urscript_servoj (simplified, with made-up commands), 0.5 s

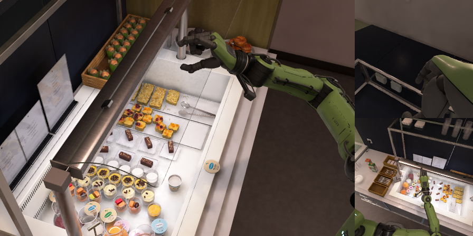R joints 25 73 119 -13 74, 559 -315 684, 96 23 -15, 12 13 98, 41, tips 15 8 117, 15 85 118, 6 43 75, -10 40 66. Torso joints 621. Camera 469 440 1283, 8 -67 -73, -98 -17 5
servoj([0.4302, 1.2795, 2.0794, -0.2297, 1.2994])
rq_move(147)
set_thumb([0.015, 0.008, 0.117])
set_index([0.015, 0.085, 0.118])
set_middle([0.006, 0.043, 0.075])
set_ring([-0.010, 0.040, 0.066])
set_torso([0.621])

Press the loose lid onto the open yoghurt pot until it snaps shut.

servoj([0.3124, 1.6970, 1.8891, 0.2121, 1.6119])
set_thumb([0.015, 0.009, 0.117])
set_index([0.014, 0.085, 0.118])
